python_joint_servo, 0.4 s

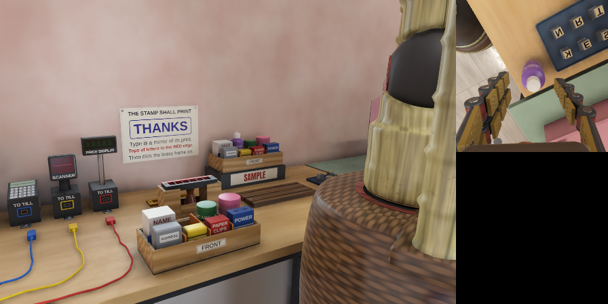R joints 73 9 34 100 1 36 -119, 183 -486 959, 1 0 -100, 71 -70 1, 64. Torso joints 257. Camera -69 573 1179, 64 -74 -22, -75 -66 1
arm.servo_j([1.273, 0.165, 0.591, 1.737, 0.022, 0.637, -2.083])
arm.gripper.move(0.064)
torso.move(0.257)

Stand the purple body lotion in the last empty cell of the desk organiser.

arm.servo_j([1.285, 0.183, 0.587, 1.715, 0.008, 0.637, -2.085])
